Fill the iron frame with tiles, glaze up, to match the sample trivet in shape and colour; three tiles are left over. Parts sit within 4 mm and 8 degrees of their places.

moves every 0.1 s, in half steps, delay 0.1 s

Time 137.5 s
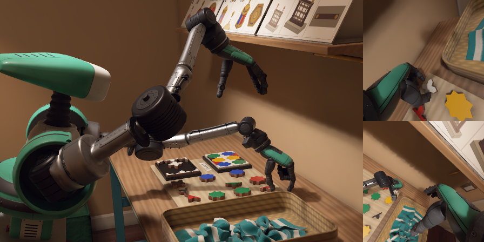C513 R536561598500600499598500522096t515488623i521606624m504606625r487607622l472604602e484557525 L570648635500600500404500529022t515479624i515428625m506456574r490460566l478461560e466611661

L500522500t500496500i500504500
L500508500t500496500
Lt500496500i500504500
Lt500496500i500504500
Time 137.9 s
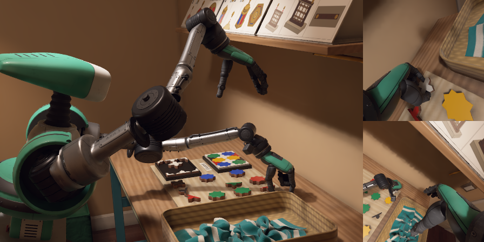C513 R536561598500600499598500522096t515488623i521606624m504606625r487607622l472604602e484557525 L570652635500600500404500529017t515476624i515431625m506457574r490460566l478461560e466613660

Lt500496500i500504500
Lt500499500i500501500
Lt501495499i501505499m500500499r500500499l501500499
Lt501491498i501510498m500500497r500500497l501500497
L498498500t501489497i501511497
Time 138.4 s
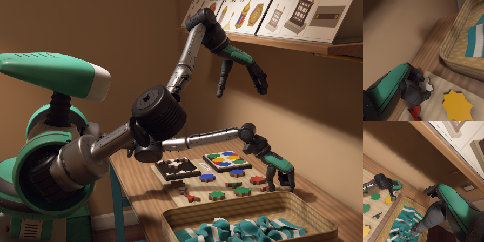C513 R536561598500600499598500522096t515488623i521606624m504606625r487607622l472604602e484557525 L570652635500600500404500529014t515474624i516433625m506457573r490460566l479461559e466613660

L498484500t501488497i501512497m500500497r500500497l501500497
L498468502m500500497r500500497
L490460510m500500497r500500497l500500498
L475462521500502500500m500500497r500500497l500500498
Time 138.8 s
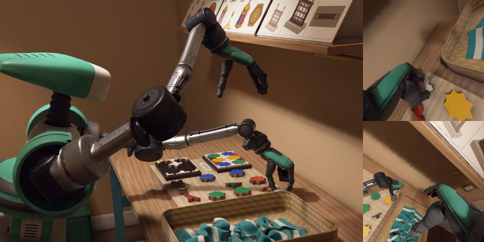C513 R536561598500600499598500522096t515488623i521606624m504606625r487607622l472604602e484557525 L569648635500600500404500529012t515472624i515434625m506456569r490460562l479460555e466611661

L462468535500504500500
L450474548500504500500m500500497r500499497l500499498
L437484558500506500500
L430492563m500500497l500499498
